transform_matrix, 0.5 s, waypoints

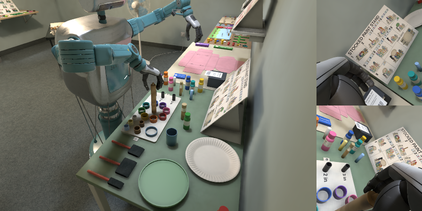R 390 -40 939, 1 -2 -100, 72 69 -1, 35, tips 15 22 124, 22 72 126, 4 72 126. L 449 384 1072, 0 0 -100, -96 29 0, 43, tips 15 -18 124, 21 -76 126, 4 -77 125. Base. Camera 777 -722 1419, -37 70 -61, 89 45 -1
right matrix: -0.693 0.721 0.008 0.390 0.721 0.693 -0.016 -0.040 -0.018 -0.005 -1.000 0.939; gripper: 0.035; thumb: 0.015 0.022 0.124; index: 0.022 0.072 0.126; middle: 0.004 0.072 0.126
left matrix: -0.292 -0.956 -0.003 0.449 -0.956 0.292 -0.003 0.384 0.004 0.002 -1.000 1.072; gripper: 0.043; thumb: 0.015 -0.018 0.124; index: 0.021 -0.076 0.126; middle: 0.004 -0.077 0.125
base: 0.000 0.000 0.000

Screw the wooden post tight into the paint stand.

right matrix: -0.995 0.103 0.007 0.392 0.103 0.995 -0.004 -0.040 -0.007 -0.003 -1.000 0.940; gripper: 0.036; index: 0.022 0.071 0.126
left matrix: -0.292 -0.956 -0.004 0.449 -0.956 0.292 -0.002 0.384 0.003 0.003 -1.000 1.072
